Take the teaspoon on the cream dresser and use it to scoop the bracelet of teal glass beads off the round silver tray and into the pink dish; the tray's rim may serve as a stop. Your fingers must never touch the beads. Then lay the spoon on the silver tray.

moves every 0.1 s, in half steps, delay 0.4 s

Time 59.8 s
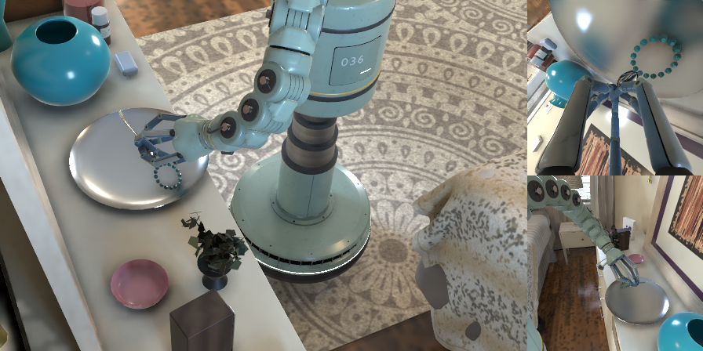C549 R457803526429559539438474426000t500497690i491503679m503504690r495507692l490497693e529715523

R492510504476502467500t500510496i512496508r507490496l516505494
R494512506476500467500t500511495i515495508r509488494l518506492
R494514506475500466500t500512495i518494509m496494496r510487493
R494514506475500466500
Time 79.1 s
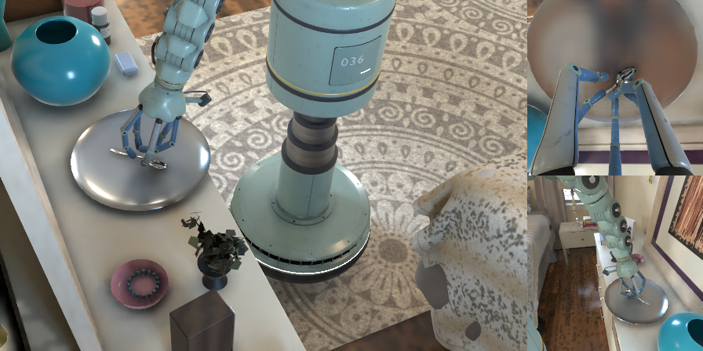C549 R457813530473596493444478420039t500471692i488504678m513518692r485520692l476492692e496692554

R596504461506504494500
R593512461507504493500
R587518464507504493500
R573522470506504494500
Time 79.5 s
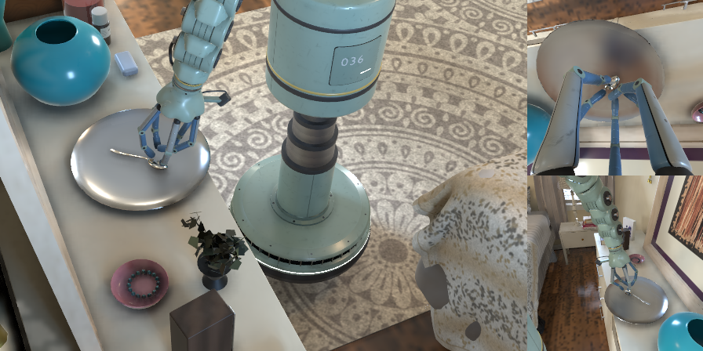C549 R469808525475597498441483421035t500477692i488504678m513518692r485520691l476492692e506687548

R558524474503504495500
R540528483
R523530494
R507524500501500498500
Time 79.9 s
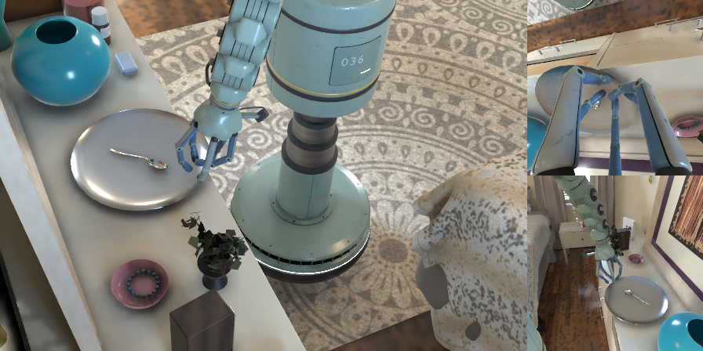C549 R491811516479598504438490422035t500477692i488504678m513518692r485520691l476492692e522689536

R494516501
R487510506
R483504508
R481500507
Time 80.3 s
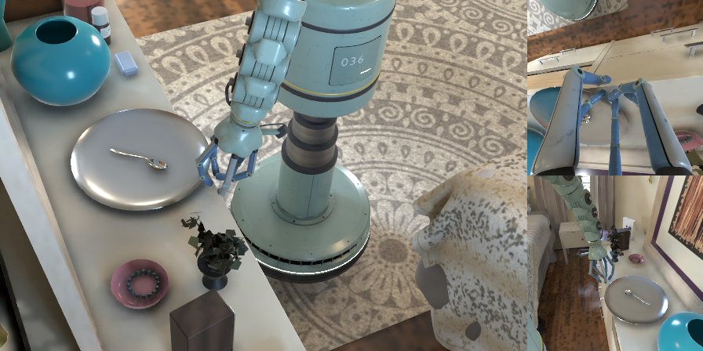C549 R499816513481598505436492423035t500477692i488504678m513518692r485520691l476492692e526693532

R482500505
R481500507
R477500509
R473500511l497499500
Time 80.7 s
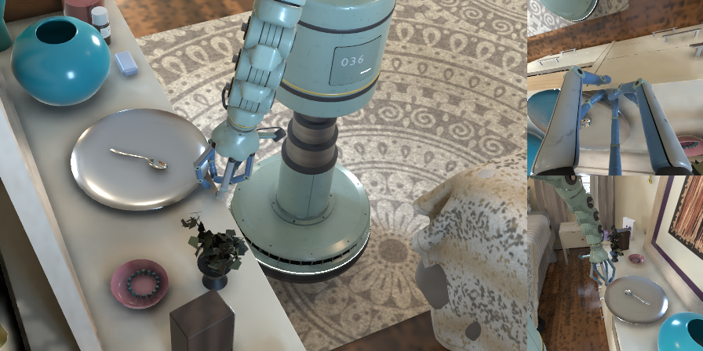C549 R496818514481598506436493423035t500477692i488504678m513518692r485520691l476492692e523695533

R471500512l495498501
R468500512l493498501
R468500512l492498501
R471500512l493498501
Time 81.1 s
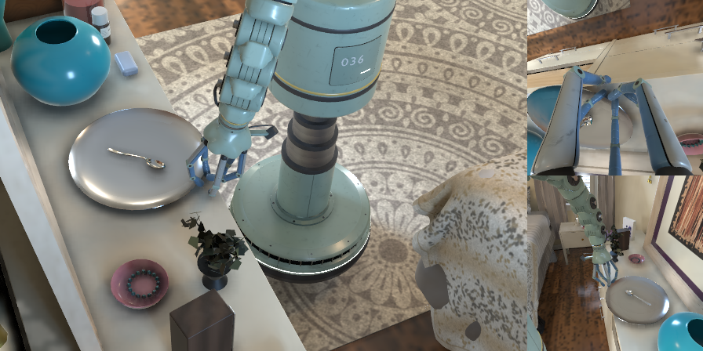C549 R492818516481598506436493423035t500477692i488504678m513518692r485520691l478493691e519696534

R474498509l497499501
R478498507l501500501
R485500504l506502501
R493500503l510503499
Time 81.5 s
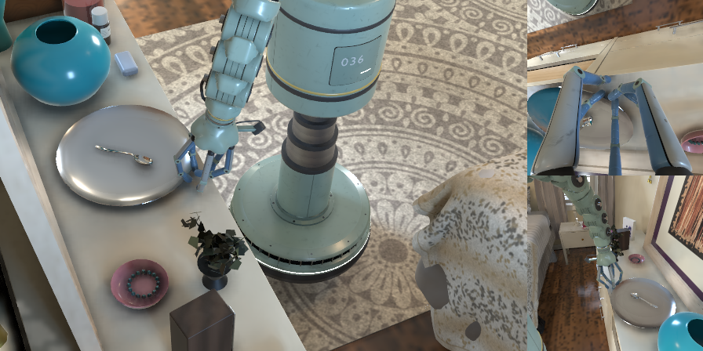C549 R486818518482598506436493423035t500477692i488504678m513518692r485520691l474492692e515696536

Rl510503499
Rl503501499
Rr499501501l497499500
R501498498t500499500i535489514m501501500r500499500l495498500
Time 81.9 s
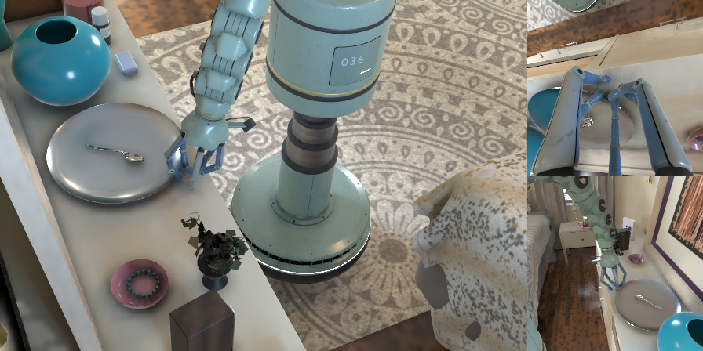C549 R482818520481598506436492423035t500477692i488504678m513518692r485520691l476492693e511696538

R508492496t500493500i540487514m504506500r497505500l491497500
R516480494497500501500t500488500i539487510m507510500r493510500l488496500
R524450492490500508500t500486500i523493502m509512500r490513500l486495500
R530426491482500512500r494508500
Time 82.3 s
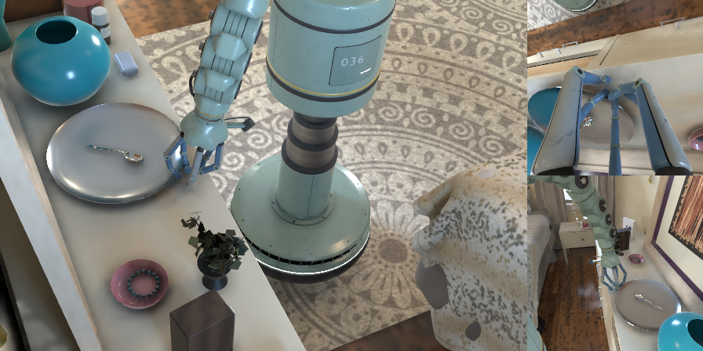C549 R481818520481598506436492423034t500477692i489504678m513518692r486520692l480493692e511696538

R534416496481500514500
R532416495478500514500
R529420496478500514500
R527428496478500514500
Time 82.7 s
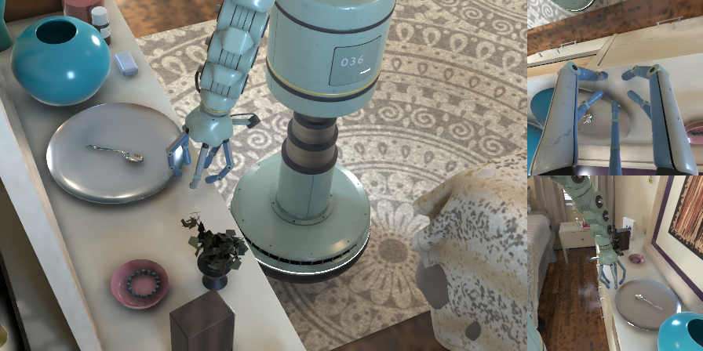C549 R485811518477597500437486424062t500463692i534489692m521529692r478531692l466489692e519686541

R521446497478500514500
R514462500480500515500
R506478499
R502494501496500502500
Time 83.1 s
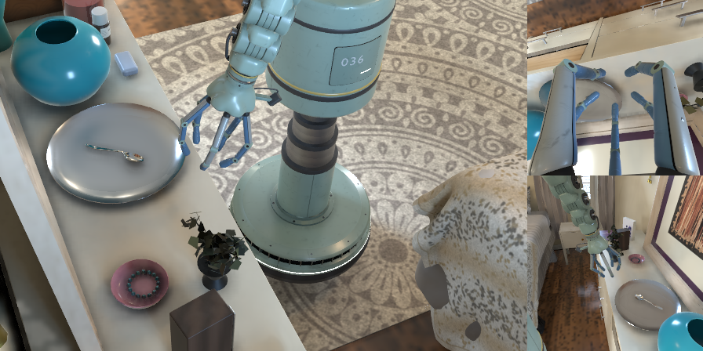C549 R491793516466593484440466428066t500461692i537488692m523532692r477532692l463488692e537673548

hold
hold
hold
hold
